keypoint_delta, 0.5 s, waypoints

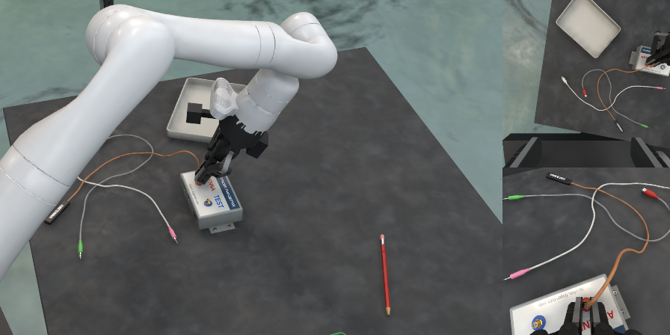R -42 992 1087, -50 86 0, 1 1 100, 7. L -229 723 1221, 0 100 0, 51 0 -86, 85. Camera 1903, 3 67 74, 100 -4 0

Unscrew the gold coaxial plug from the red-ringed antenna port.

R496500523514500468499500456 L500500500
